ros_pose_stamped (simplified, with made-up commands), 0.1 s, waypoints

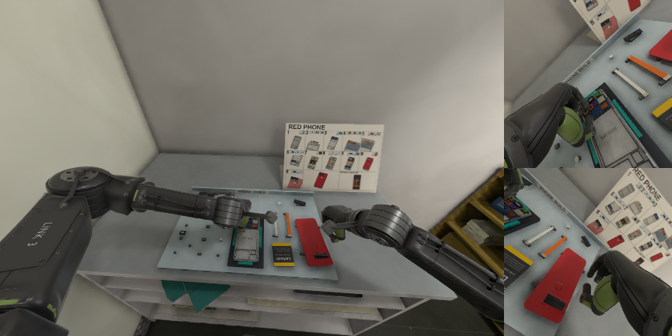R 425 -215 71, 1 1 -100, 99 14 1, 5, tips 17 33 106, 18 61 108, 6 44 75, -10 40 66, -21 39 60. L 457 56 42, 0 0 -100, -100 8 0, 4, tips 17 -33 106, 18 -61 108, 7 -43 74, -10 -40 66, -22 -39 59. Base. Camera 109 4 559, 79 6 -61, 7 -100 0
right_pose: {position: {x: 0.4253, y: -0.2150, z: 0.0707}, orientation: {x: 0.655, y: 0.756, z: 0.005, w: 0.001}}
right_gripper: {position: 0.0048}
right_thumb: {thumb_x: 0.0175, thumb_y: 0.0327, thumb_z: 0.1060}
right_index: {index_x: 0.0181, index_y: 0.0614, index_z: 0.1078}
right_middle: {middle_x: 0.0063, middle_y: 0.0437, middle_z: 0.0745}
right_ring: {ring_x: -0.0098, ring_y: 0.0401, ring_z: 0.0663}
right_little: {little_x: -0.0213, little_y: 0.0387, little_z: 0.0597}
left_pose: {position: {x: 0.4569, y: 0.0557, z: 0.0415}, orientation: {x: -0.679, y: 0.735, z: 0.002, w: 0.000}}
left_gripper: {position: 0.0045}
left_thumb: {thumb_x: 0.0172, thumb_y: -0.0328, thumb_z: 0.1063}
left_index: {index_x: 0.0180, index_y: -0.0612, index_z: 0.1076}
left_middle: {middle_x: 0.0066, middle_y: -0.0434, middle_z: 0.0741}
left_ring: {ring_x: -0.0099, ring_y: -0.0401, ring_z: 0.0657}
left_little: {little_x: -0.0217, little_y: -0.0395, little_z: 0.0595}
base: {forward: 0.0000, left: 0.0000, turn_left: 0.000}

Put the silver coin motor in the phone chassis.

right_pose: {position: {x: 0.4248, y: -0.2147, z: 0.0712}, orientation: {x: 0.655, y: 0.756, z: 0.005, w: 0.001}}
right_gripper: {position: 0.0049}
right_thumb: {thumb_x: 0.0175, thumb_y: 0.0326, thumb_z: 0.1060}
right_index: {index_x: 0.0180, index_y: 0.0616, index_z: 0.1078}
right_middle: {middle_x: 0.0060, middle_y: 0.0439, middle_z: 0.0743}
right_little: {little_x: -0.0215, little_y: 0.0387, little_z: 0.0593}
left_pose: {position: {x: 0.4356, y: 0.0998, z: 0.0475}, orientation: {x: -0.656, y: 0.755, z: 0.002, w: 0.000}}
left_gripper: {position: 0.0040}
left_thumb: {thumb_x: 0.0172, thumb_y: -0.0326, thumb_z: 0.1064}
left_index: {index_x: 0.0174, index_y: -0.0610, index_z: 0.1075}
left_middle: {middle_x: 0.0065, middle_y: -0.0434, middle_z: 0.0736}
left_ring: {ring_x: -0.0099, ring_y: -0.0402, ring_z: 0.0656}
left_little: {little_x: -0.0211, little_y: -0.0397, little_z: 0.0587}
base: {forward: 0.0000, left: -0.0001, turn_left: -0.001}
